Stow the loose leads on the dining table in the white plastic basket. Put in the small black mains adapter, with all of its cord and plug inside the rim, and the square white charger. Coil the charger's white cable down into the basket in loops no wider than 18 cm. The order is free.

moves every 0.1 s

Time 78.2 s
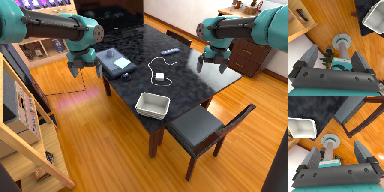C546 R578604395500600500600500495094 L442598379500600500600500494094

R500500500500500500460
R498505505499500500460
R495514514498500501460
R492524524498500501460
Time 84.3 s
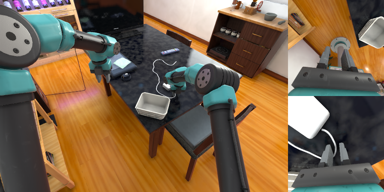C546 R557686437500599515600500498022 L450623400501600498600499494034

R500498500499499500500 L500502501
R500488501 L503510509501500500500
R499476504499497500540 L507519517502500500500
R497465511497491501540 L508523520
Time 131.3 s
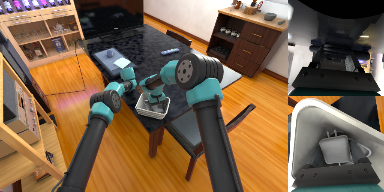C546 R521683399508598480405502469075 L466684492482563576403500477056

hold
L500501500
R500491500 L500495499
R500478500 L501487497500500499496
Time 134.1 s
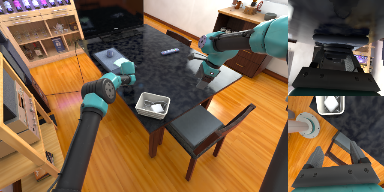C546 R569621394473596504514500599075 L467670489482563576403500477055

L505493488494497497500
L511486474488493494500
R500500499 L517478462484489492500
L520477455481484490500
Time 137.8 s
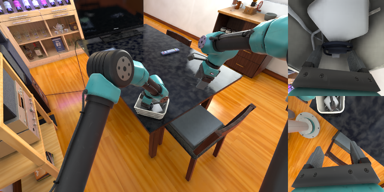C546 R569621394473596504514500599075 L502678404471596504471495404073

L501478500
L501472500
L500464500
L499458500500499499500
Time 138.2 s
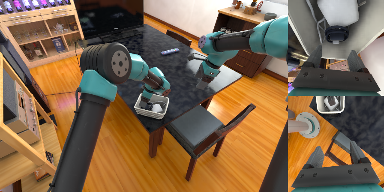C546 R569621394473596504514500599075 L502665404471596504471495404073

L494456499500497494500
L485459497501493486500
L475465495501489480500
L468472493500487477500
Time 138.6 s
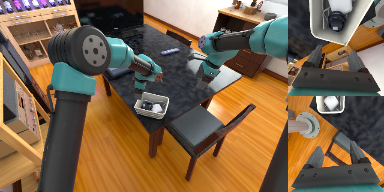C546 R569621394473596504514500599075 L494648403494600503483502401073

L464476492499486476500
L463478492497487477500
L466480493497489481500
L475486495498493488500
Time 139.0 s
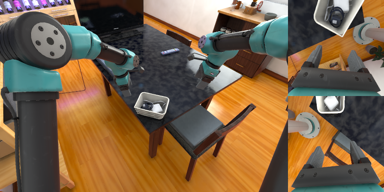C546 R569621394473596504514500599075 L479639399524597502501501400073

L484491497499496493500
hold
hold
hold
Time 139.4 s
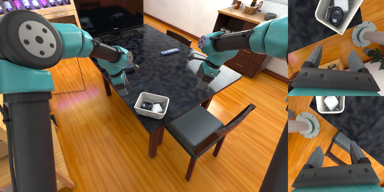C546 R569621394473596504514500599075 L476637399528596502504501400073

hold
hold
hold
hold
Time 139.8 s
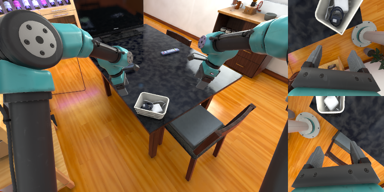C546 R569621394473596504514500599075 L476637399528596501504500400073

hold
hold
hold
hold
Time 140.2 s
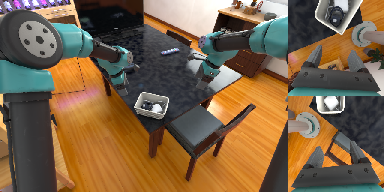C546 R569621394473596504514500599075 L476637399528596501504500400073

done
